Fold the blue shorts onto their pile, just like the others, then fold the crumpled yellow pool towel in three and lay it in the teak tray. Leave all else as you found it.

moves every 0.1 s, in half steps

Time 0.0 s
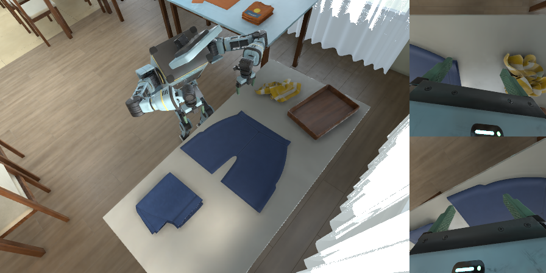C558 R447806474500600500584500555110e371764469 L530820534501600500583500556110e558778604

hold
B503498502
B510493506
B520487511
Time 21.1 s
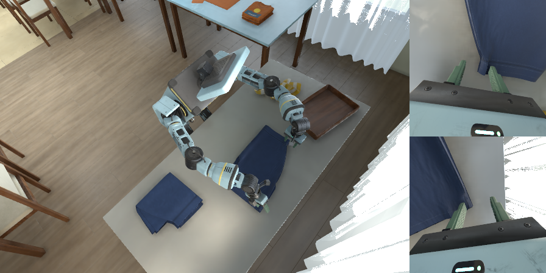C558 R536841341534589468564454439055e450789395 L590843440494600506428492568053e566788509

R498474507504508499500 L495476497488492489503
R494468516508512500500 L490470501489486491500
R490464524510516499500 L486466502491482492500
R485462527512520499500 L484462501491478492500
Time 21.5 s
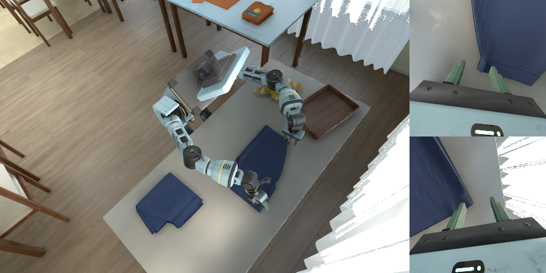C558 R535834344532590469558456432055e448785395 L589836440502600498421503562056e571783516

R486460529512524499500 L481462499491474492500
R486462529512524499500 L485464500491474492500e504468522
R489466528512520499500 L486468502492478494500
R490472522510518499500 L488472501493480496500
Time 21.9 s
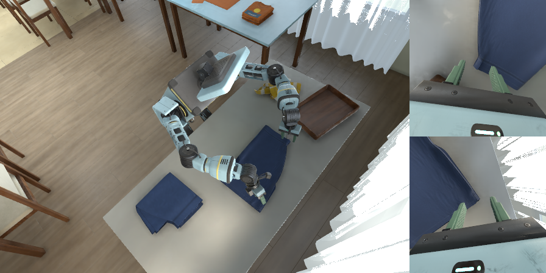C558 R532827350529592473545462419055e445780394 L585829440509599492412511546056e572777521

R492478517508514500500 L492478500493486498500
R495490510 L496490499498492499500
R499498502 L498498501
hold
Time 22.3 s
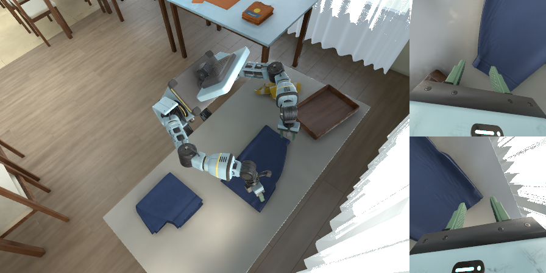C558 R531823352527593474540465415055e445778394 L584826440511599490409514539056e572775522

hold
R503504510502506499500 L497502505498496501500
R506506519504512501500 L493504510496488501500
R506508527507516502500 L490508515496484501500
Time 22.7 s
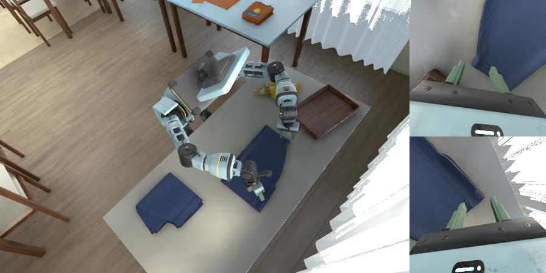C558 R532824354526593474536466413055e445778395 L583826441511599489407514535056e573775524

R507510531509518502500 L486510517494482502500
R508512535508520500500 L485510519494478500500
R509514539509524502500 L483510522494476500500
R510514543509526502500 L482512524492474502500
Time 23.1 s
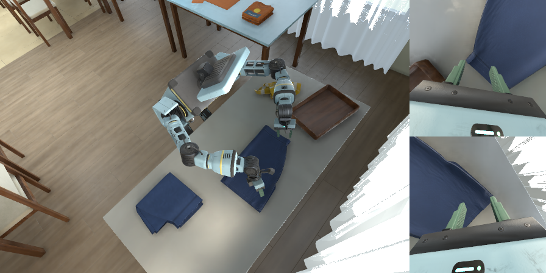C558 R533827362522595477522472407055e448778396 L580829445512598487403515520056e576775530

R512516547511528501500 L480512525490472503500
R512516549511528503500 L479512527490470503500
R510516549511530503500e525492514 L479514527490470503500
R513516550509532504500e525494516 L479514529490470503500
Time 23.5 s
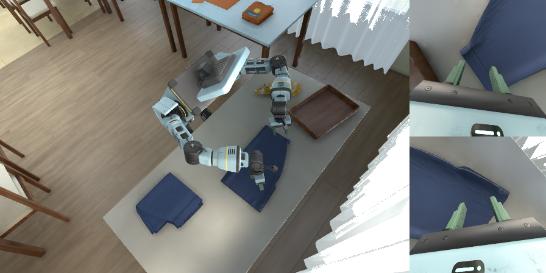C558 R536830372516597480502480402055e452777398 L575832451514597482401514497056e578775537

R513516552509532504500 L477514530488468503500
R512520555509532504500 L475516530489466505500
R511518553507532504500 L477516530489468505500
R513516552507534504500 L477514528489468505500
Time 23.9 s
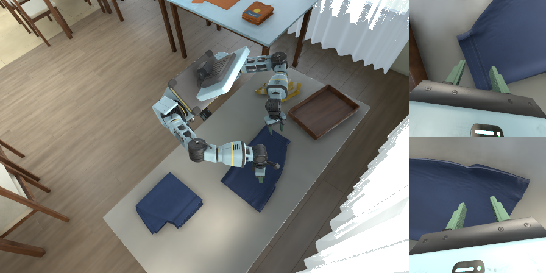C558 R539834383509598483479486403055e458778401 L570835457516596477404510473056e580775544

R514516554507532504503 L477514530489468505500
R513518552508532506500 L477516530489470505500
R512518549506530507500 L479516527489472505500
R512516547506530505500 L480514525489472505500e503498524
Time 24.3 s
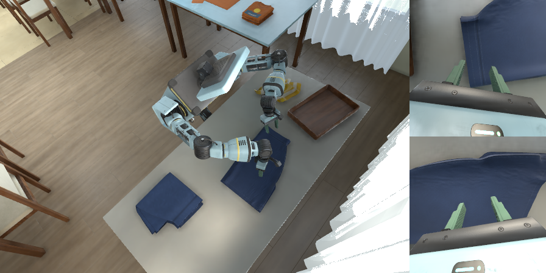C558 R542837394501599487456489411058e464779406 L565838463518594473413503451056e582777550

R509514545504528505500 L482512524491474505500e501498518
R508512541504526505500 L482510524491476505500
R509512539503522503500 L483512522492478507500
R510512535503520503500 L487510518492480507500
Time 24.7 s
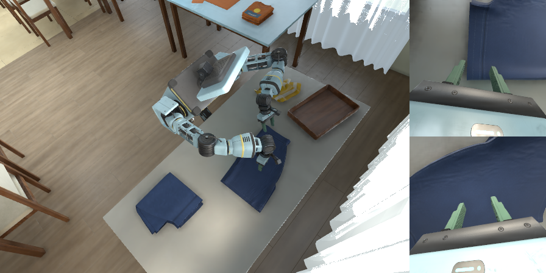C558 R544840402497599490442490419058e469781410 L562840468520593470422496438056e582778554

R508510529501518504500 L488508516493482504500
R505508524501516504500 L489506514495486504500
R503506518501512502500 L491506511497490503500
R503504512501506502500 L495504506498494501500
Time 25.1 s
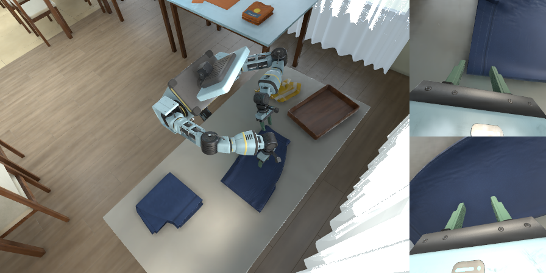C558 R545842409493599492431489428058e472782413 L559842471520592467431490428056e583779557

hold
R500500500 L500500500
hold
hold
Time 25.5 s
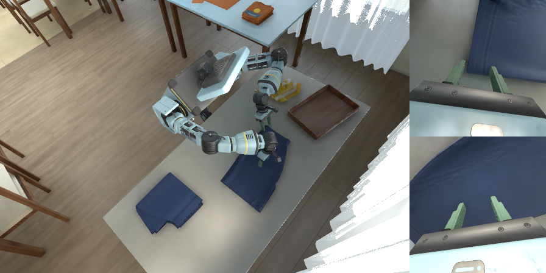C558 R545842409492599492431489429058e473782413 L559842472521592467432490428056e583779557

hold
L499500498
L497500497 B500501500
L497500497 B500502500
L496500495 B500504500
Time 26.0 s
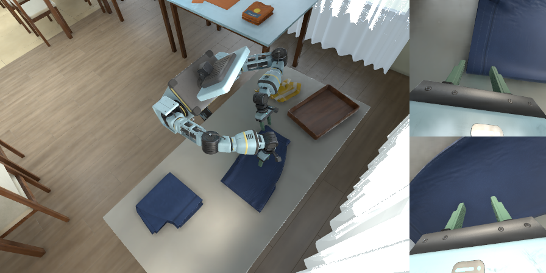C558 R546842410492599492431489429058e473782413 L559842472521592467432490428056e583779556

L494500493 B500505500
L491500492 B500506500
L491500490 B499507500
L488500489 B499508500
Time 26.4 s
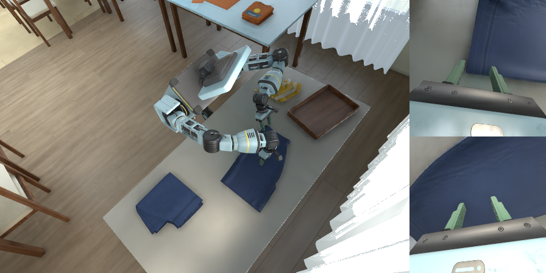C558 R548842412492599492431489429058e475782415 L559842472521592467432490428056e584779556

L486500487 B500509500
L485500486 B500510500
L487500483 B500511500
L484500482e495490474 B500512500
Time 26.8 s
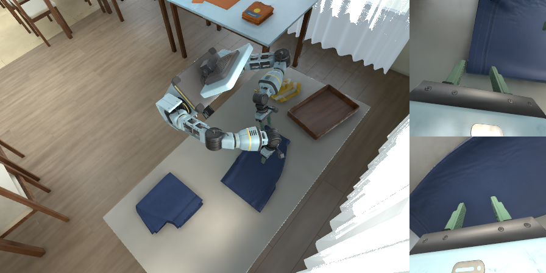C558 R551842415492599492431489429058e478782418 L559842472521592467432490428056e587779554

L482500482 B500513501
L480500481 B500514501
L479500479 B500514500
L479500479 B500515500
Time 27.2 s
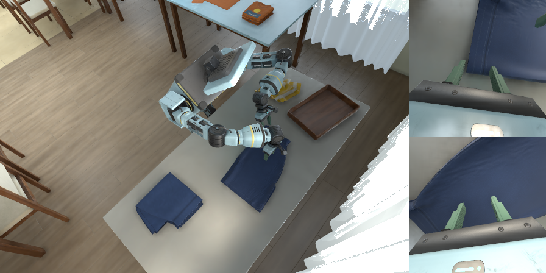C558 R555842419492599492431489428058e482782423 L559842472521592467432490428056e589777552

L479500477 B500516500
L479500477 B500516500
L479500477 B500516500
L476500474 B500517500
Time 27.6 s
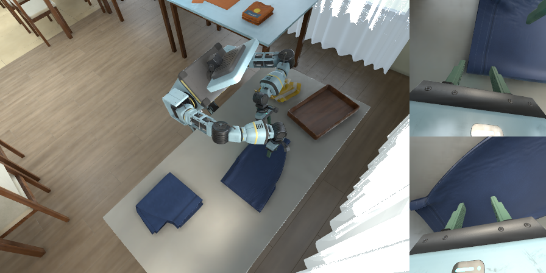C558 R560842425492599492431489428058e487782428 L559842472521592467432490428056e592777550

L476500474e489494468 B500517500
L476500476e486494467 B500517500
L476500476e487496468 B499517501
L476500476e487500468 B499517501
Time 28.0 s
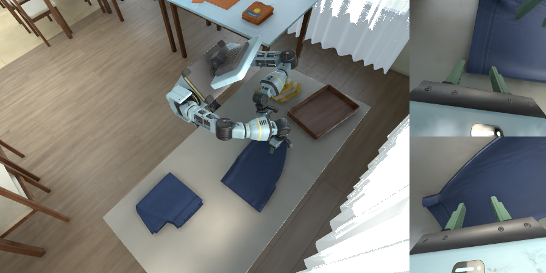C558 R565842430492599492431489428058e492782433 L559842472521592468432490427056e594777548

L476500476e484498467 B500517500
L476500476 B500517500
L478500475 B500517500
L476500476 B500516500
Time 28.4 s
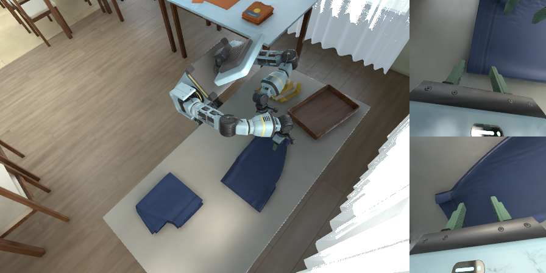C558 R570842436492599492431489428058e497782438 L559842472521592467432490427056e596776547

L477500478 B500516500
L479500477 B500515500
L481500478 B500515500
L481500478 B500514501
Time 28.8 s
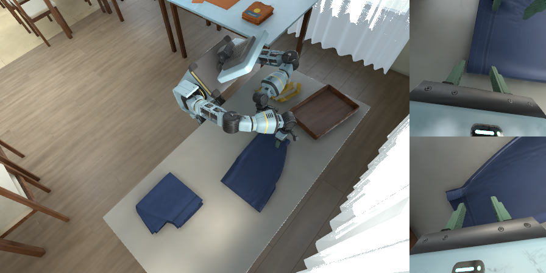C558 R575842440492599492431489428058e502782443 L559842472521592467432490428056e597777546

L482500480 B500513501
L482500482 B500512500
L482500482 B500512500
L485500486 B500511500
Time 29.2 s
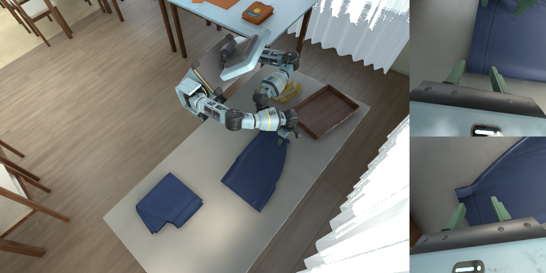C558 R579842444492599492431489428058e506782447 L559842472521592467432490427056e598777545

L488500487 B500510500
L488500487 B500509500
L488500489 B499508500
L491500490e491496490 B499506500
